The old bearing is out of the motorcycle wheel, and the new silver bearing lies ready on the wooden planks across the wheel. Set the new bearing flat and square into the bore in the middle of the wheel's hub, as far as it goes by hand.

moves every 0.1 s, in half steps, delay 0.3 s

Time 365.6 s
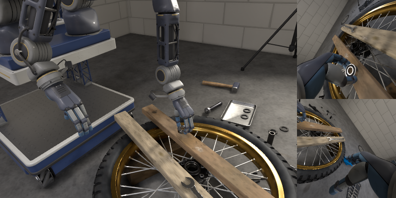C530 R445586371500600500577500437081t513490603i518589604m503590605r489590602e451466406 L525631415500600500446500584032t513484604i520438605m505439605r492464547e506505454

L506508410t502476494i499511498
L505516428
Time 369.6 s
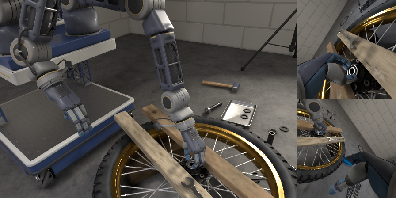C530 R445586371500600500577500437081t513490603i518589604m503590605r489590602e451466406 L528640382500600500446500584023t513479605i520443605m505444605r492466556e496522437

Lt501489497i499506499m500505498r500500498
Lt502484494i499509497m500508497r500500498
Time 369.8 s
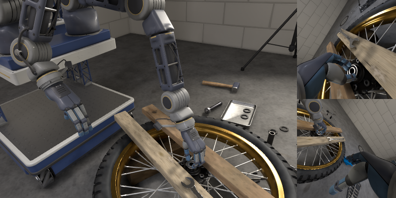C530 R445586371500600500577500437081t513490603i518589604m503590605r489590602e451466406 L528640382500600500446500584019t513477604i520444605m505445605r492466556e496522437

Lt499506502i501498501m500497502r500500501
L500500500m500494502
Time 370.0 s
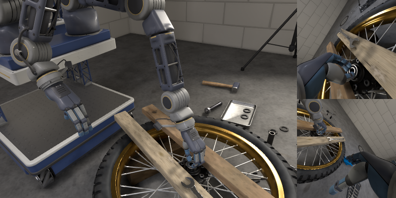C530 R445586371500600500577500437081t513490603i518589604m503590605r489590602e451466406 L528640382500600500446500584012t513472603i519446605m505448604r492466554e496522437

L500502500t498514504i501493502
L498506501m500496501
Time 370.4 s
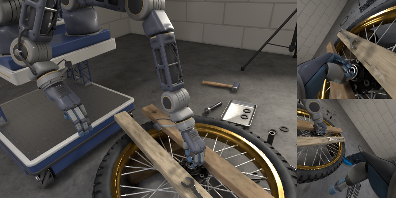C530 R445586371500600500577500437081t513490603i518589604m503590605r489590602e451466406 L528641382500600500446500584014t513473604i520446605m505446605r492466555e496522437

L496518505502500499500t500505501i501495501m500498501
L495522506t500505501m500497501
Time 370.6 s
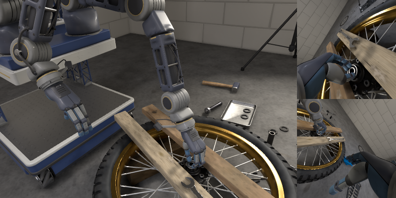C530 R445586371500600500577500437081t513490603i518589604m503590605r489590602e451466406 L528641382500600499446500584015t513474604i520447605m505446605r492466555e496522437

L493526508t500506501i501494501
L492530509m501496501
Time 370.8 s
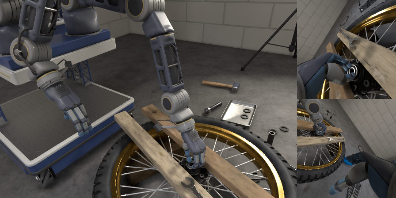C530 R445586371500600500577500437081t513490603i518589604m503590605r489590602e451466406 L528641382500600499446501584016t513475604i519447605m505446604r492466555e496523437

L492528509t500507501i501494501m501498501
L491530512t500508502i501493502
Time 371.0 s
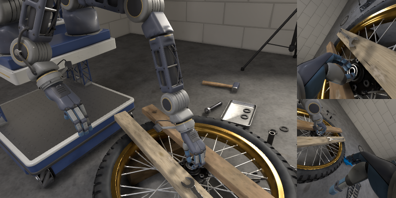C530 R445586371500600500577500437081t513490603i518589604m503590605r489590602e451467406 L528642382501600500446501584016t513475604i520447605m505445604r492466555e495523437

Lm500497502
L491532512t500500501i500497501m500500501
Lt500492498i499502499m500504499r500500498
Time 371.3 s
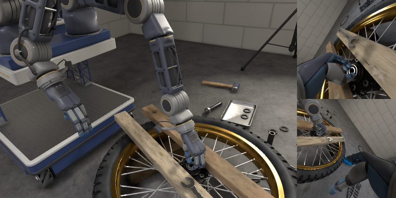C530 R445586371500600500577500437081t513490603i518589604m503590605r489590602e451467406 L528643382501600499446501584017t513475603i520446604m505445604r492466555e495524437

Lt501487497i499505499m500506499
Lt501489497i499504499m500505499r500500497
L491528512t501492498
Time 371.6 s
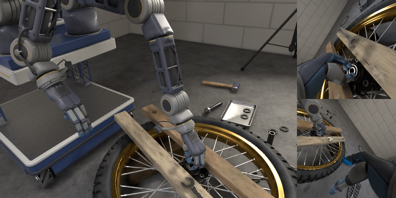C530 R445586371500600500577500437081t513490603i518589604m503590605r489590602e451467406 L528643382501600499446501584016t513475603i520447604m505445604r492466555e495524437

L493518508t500498500i500501500m500498500r500500498
L494504505t500501501i500501501m500497501r500500498
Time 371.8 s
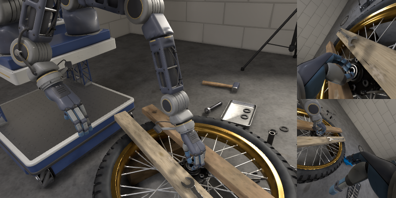C530 R445586371500600500577500437081t513490603i518589604m503590605r489590602e451467406 L528643382501600499446501584011t513471602i519447604m505449603r492466553e495524437

L497488502t500506502i500496502m500492502r500500499
L498470501t500517502i501487501m500485502r500500503
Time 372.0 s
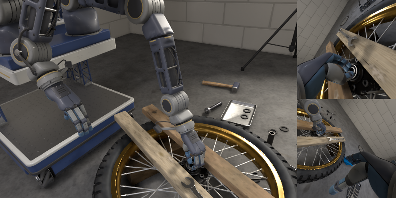C530 R445586371500600500577500437081t513490603i518589604m503590605r489590602e451467406 L528643382501600499446501584009t513470602i519447604m505450603r492466552e496524437

L500446500t500522501i501481500m500481501r500500505
L496432505t500519501m500485501
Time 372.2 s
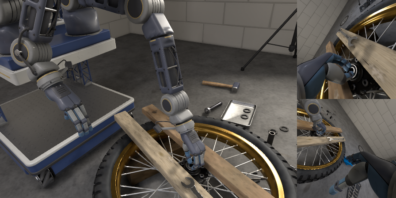C530 R445586371500600500577500437081t513490603i518589604m503590605r489590602e451467406 L528643382500600500446500584011t513471603i519446604m505448604r492466551e496524437

L493426511t500511500m500491500
L491426517
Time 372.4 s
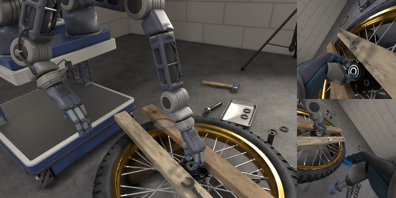C530 R445586371500600500577500437081t513490603i518589604m503590605r489590602e451466406 L528639382500600500446500584029t513480604i520439606m505438605r492466553e496521437

L489436519
L489448519
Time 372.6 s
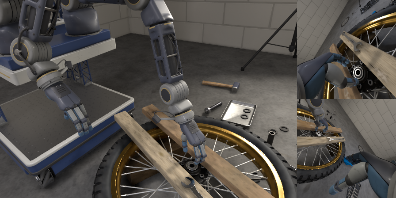C530 R445586371500600500577500437081t513490603i518589604m503590605r489590602e451466406 L527631383500600500446500584051t513492605i520428605m506428606r492466555e496514436

L489464516
L493476511
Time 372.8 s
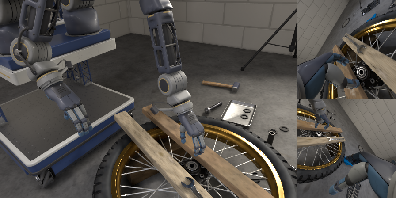C530 R445586371500600500577500437081t513490603i518589604m503590605r489590602e451466406 L526624385500600500446500584055t513494605i520427605m506426606r492466556e496505437

hold
L498496501
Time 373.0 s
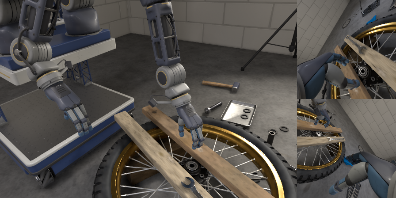C530 R445586371500600500577500437081t513490603i518589604m503590605r489590602e451466406 L525619387501600500446500584055t513495604i520427605m506426606r492466556e495499438

hold
hold
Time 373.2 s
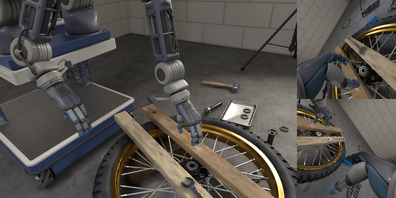C530 R445586371500600500577500437081t513490603i518589604m503590605r489590602e451466406 L524617388500600500446500584055t513495604i520427605m506426606r492466556e495496438

hold
hold
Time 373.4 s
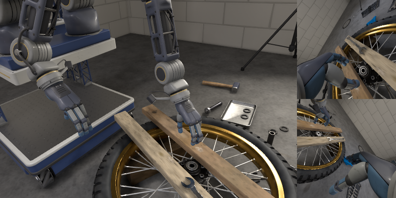C530 R445586371500600500577500437081t513490603i518589604m503590605r489590602e451466406 L524617388500600500446500584055t513495604i520427605m506426606r492466556e495496439

hold
hold
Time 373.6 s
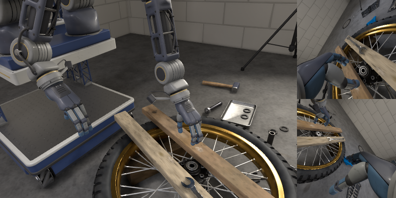C530 R445586371500600500577500437081t513490603i518589604m503590605r489590602e451466406 L524617388500600500446500584055t513495604i520427605m506426606r492466556e495496439

hold
hold
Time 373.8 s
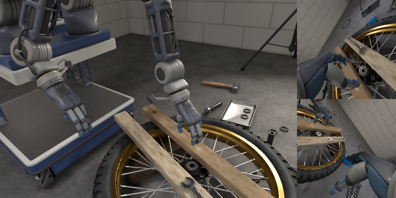C530 R445586371500600500577500437081t513490603i518589604m503590605r489590602e451466406 L524617388500600500446500584055t513495604i520427605m506426606r492466556e495496439

hold
hold
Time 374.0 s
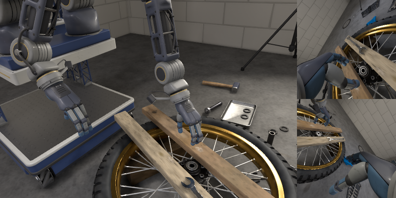C530 R445586371500600500577500437081t513490603i518589604m503590605r489590602e451466406 L524617388500600500446500584055t513495604i520427605m506426606r492466556e495496439

done
